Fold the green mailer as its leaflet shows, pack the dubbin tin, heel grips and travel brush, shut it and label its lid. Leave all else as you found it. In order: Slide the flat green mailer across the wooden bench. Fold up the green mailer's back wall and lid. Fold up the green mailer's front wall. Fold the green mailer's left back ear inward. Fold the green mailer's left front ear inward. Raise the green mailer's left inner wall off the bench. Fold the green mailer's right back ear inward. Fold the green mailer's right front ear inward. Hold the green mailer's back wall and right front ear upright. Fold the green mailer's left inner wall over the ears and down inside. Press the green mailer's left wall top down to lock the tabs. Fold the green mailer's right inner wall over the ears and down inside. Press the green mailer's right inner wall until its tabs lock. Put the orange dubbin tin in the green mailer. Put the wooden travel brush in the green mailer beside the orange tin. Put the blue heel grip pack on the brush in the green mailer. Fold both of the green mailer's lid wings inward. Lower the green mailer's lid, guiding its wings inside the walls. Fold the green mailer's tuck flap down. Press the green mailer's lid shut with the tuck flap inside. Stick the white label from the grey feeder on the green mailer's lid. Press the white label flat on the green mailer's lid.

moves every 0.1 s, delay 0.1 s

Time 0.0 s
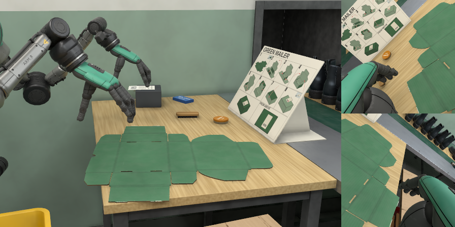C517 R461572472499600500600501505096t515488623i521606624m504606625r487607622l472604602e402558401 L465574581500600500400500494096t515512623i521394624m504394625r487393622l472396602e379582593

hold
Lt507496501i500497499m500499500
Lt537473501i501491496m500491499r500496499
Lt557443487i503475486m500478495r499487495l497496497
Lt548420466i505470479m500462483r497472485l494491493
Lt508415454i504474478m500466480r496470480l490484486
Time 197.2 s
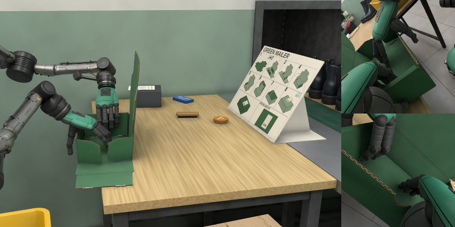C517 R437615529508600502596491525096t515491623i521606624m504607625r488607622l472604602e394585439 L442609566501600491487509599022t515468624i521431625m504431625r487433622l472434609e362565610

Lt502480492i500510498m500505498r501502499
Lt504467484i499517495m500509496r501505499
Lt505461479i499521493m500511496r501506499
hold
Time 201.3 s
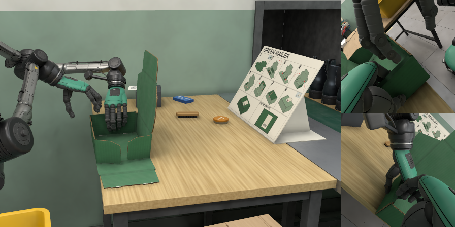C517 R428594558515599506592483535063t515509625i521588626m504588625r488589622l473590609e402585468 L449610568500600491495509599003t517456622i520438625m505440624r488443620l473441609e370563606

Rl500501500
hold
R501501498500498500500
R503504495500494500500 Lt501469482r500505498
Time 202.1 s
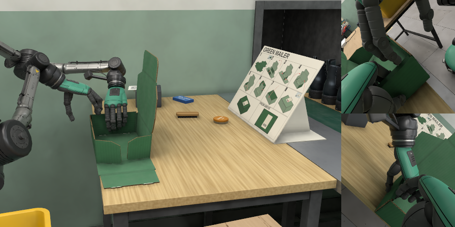C517 R429596556515599507590484541067t515506625i521588626m504588625r488589622l473589609e403585463 L449609568500600491495509599003t517457622i520438625m504440624r488443620l473441609e370563606

R500508500
R500510499i500499500
R500510499
Ri501498500
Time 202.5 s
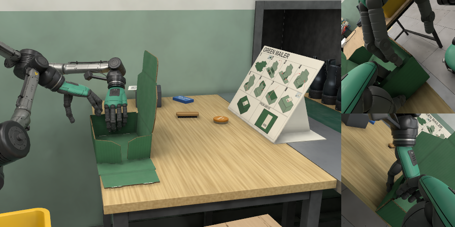C517 R429597556516598509589482541068t515506625i520589625m504588625r488589622l473589609e402585462 L449610568501600491495509599003t516457622i519438625m504440624r488443620l473441609e370563606

R501509500 Lt500469481r501505497
hold
Ri501497501
R501509499 Lt500483492i501512496m500503499r500503499
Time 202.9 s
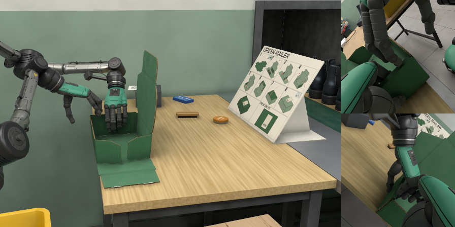C517 R429598556517598509589481541068t515506625i520590625m504588625r488589622l473589609e402585462 L449610568501600491495509599003t516457622i519438625m504440624r488443620l473441609e370563606

R501511499 Lt501500500i500501500m500501500r500500501
R501512499i502496501 Lt500501500i500499500m500499500r500499500l500499500
R501514499 Lt500501500i499498500m500498500r500498500l500498500
R501514500 Ll500498500
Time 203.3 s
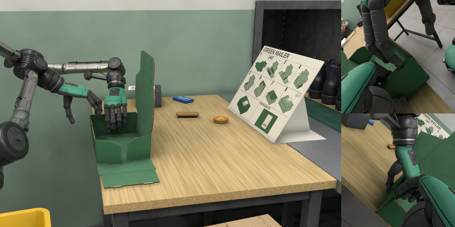C517 R429598556518598510589480541068t515506625i521590625m504588625r488589622l473589609e402585461 L449609568501600491495509599007t516460623i520437625m504439625r488443621l473441609e370563606

R501515500i501495501 Lt500499499
R501515500 Lm500502500
R501515499i501493501 Lt500498499i500502500
R501515499 Li500503500
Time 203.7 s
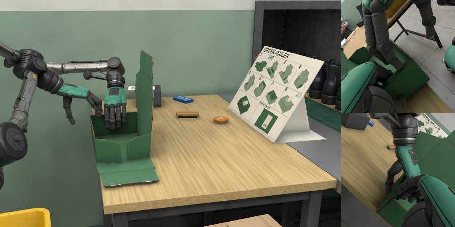C517 R429598556519598511589479541069t515506625i521591625m504588625r488589622l473589609e401585461 L449609568501600491495509599009t516461623i519435625m504438625r488441621l473439609e370563606

Ri500491501 Lt500497499i501504500
hold
Ri500490502
Li500503499
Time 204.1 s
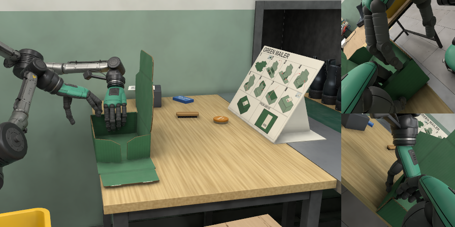C517 R429598556519598511589478541069t515506625i521591625m504588625r488589622l473589609e401585461 L449609568501600491495509599007t516461623i520438626m504440625r488441621l473439609e370563606

Ri500489501 Lt501496499
Ri500488501 L501501501i500503499
R501511500i500488500 Lt499505502i501501500m500504501r500503501l500504501
R501502500i500488500 Lt499506502
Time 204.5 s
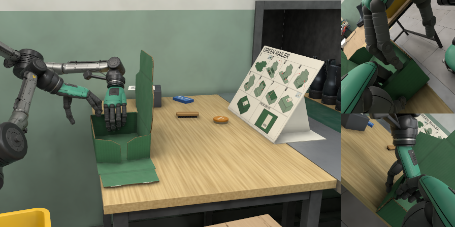C517 R429598556519598511589478541068t515506625i521591626m504588625r488589622l473589609e401585461 L449609568501600491495509599007t516461623i520438626m504440625r488441621l473439609e370563606

R503494498496499505500i500487500 Lt499504501m500499500r500503501l500503500
R504488494496497505500i500488500 Lt500494498i500505498m500500498r500502500
R508486483496492505500 Lt501485495i500509497m500503498
R515488470495485507500i500506500e516491470 Lt502481493i500510496m500505498
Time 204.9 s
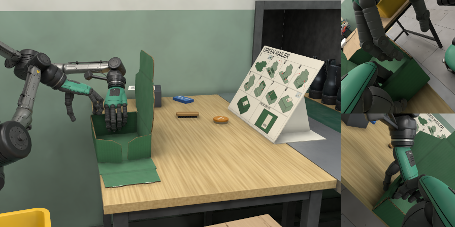C517 R430595554514599507588484545062t515506625i521578626m504588625r488589622l473589609e403585462 L449610568501600491495509599007t515463624i521440625m504441625r488445622l473443609e370563606

R520492460494480508500i500509500e518487456 Lt501487495i500508497m500503499
R522494457494479508500i500508500e516484453 Lt501490496
R520496459496478506500 Lt500491497i499508498m500502499
R517499464500477503500
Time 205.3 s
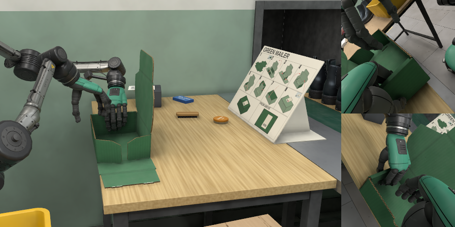C517 R438591538502600502573497568067t515506625i521587626m504588625r488589622l473589609e409580446 L449609568501600491495509599005t516461623i521440625m504442624r488445622l473443609e370563606

R515501467503477500500
R514502469505477499500
R514503470505477498500
R514504470505477498500
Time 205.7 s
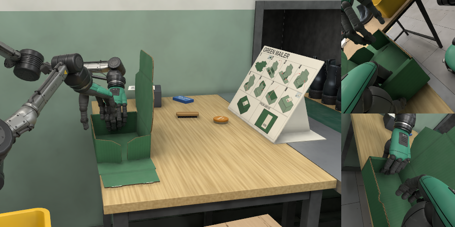C517 R445592524501600507546494589067t515506625i521587626m504588625r488589622l473589609e409571425 L449609568501600491495509599005t515461623i520440625m504442624r488445622l473443609e370563606

R514504471506477498500
R514504471506477498500
R511509471505481499500
R505520472503488499500
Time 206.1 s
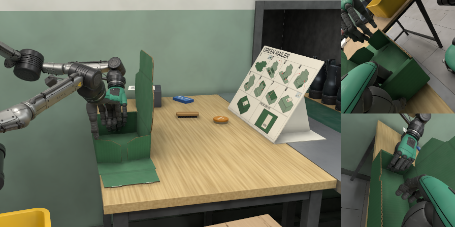C517 R451593512501599515514485598067t515506625i521587626m504588625r488589622l473589609e407560411 L449609568501600491495509599005t515461623i520440625m504442624r488445622l473443609e370563606

R497525478502494500500
R490521486
R487513493 L499499500500501500500
R486505497499501500500 L498500500500502500500
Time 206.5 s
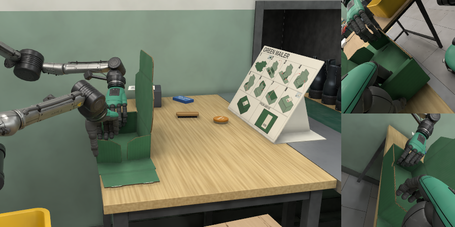C517 R449602504500598518506482598067t515506625i521587626m504588625r488589622l473589609e402556404 L449609568501600491495509599005t515461623i520440625m504442624r488445622l473443609e370563606

R486501500499503500500 L497500500500503500500
R487500500500503500500 L495500500500503500500
R487500500500503500500 L495499500500503500500
R488500500500503500500 L496499500500503500500
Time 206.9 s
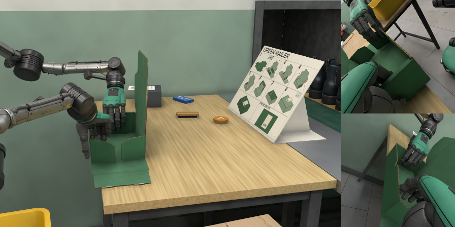C517 R444603503501598517510483598067t515506625i521588626m504588625r488589622l473589609e400553401 L448610568500600491499509600005t515461623i520440625m504442624r488445622l473443609e370563606

R494497501500502500500 L497499500500503500500
R503492501
R508484499
R508473496 L500500500
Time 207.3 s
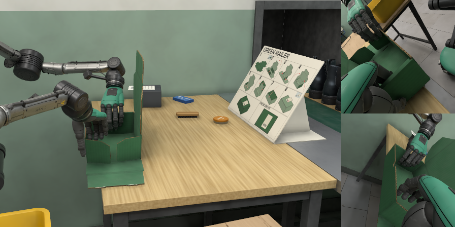C517 R443601504501598517512483598067t515506625i521588626m504588625r488589622l473589609e399552400 L447609568500600491502509600005t515461623i520440625m504442624r488445622l473443609e369563606

R505474495
R502486497
hold
hold
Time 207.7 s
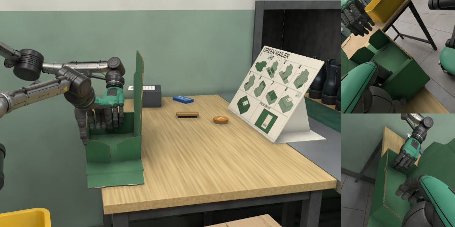C517 R444593502501598517512483598067t515506625i521588626m504588625r488589622l473589609e401547398 L447609568500600491502509600005t515461623i520440625m504442624r488445622l473443609e369563606

hold
R501500491502502500500 Lt500495499i500504499
R502500482504504499500e492466483 Lt501500500i500501500m500501500
R503501479505504499500e489466483 Lt500501500i500499500m500499500r500499500l500499500
R503501478506504499500e476493489 Lt500501500i500498500m500498500r500498500l500498500
